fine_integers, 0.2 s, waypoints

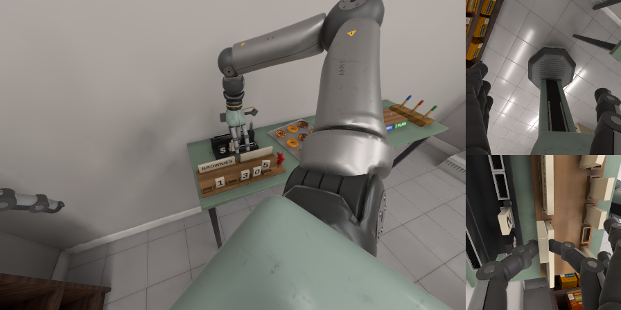R 444 -450 135, -12 7 -99, -89 44 14, 6, tips 0 -13 144, 23 78 145, 0 11 146, -23 78 145. L 392 122 350, 0 0 -100, 0 -100 0, 126, tips 0 76 145, 23 -74 147, 0 -74 147, -23 -74 147. Base. Head -48 46. Camera 108 -62 578, 46 -51 -72, -74 -67 0
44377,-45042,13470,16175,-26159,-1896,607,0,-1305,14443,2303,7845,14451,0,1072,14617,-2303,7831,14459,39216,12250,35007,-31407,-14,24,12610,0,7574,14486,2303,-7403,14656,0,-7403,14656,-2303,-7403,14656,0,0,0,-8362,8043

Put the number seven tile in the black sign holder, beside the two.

45633,-50181,11693,15943,-26296,-1785,0,0,87,13844,2303,7880,14442,0,-978,13616,-2303,7865,14451,39227,12280,34973,-31417,-15,17,12610,0,7574,14486,2303,-7403,14656,0,-7403,14656,-2303,-7403,14656,-7,11,1,-8343,8036
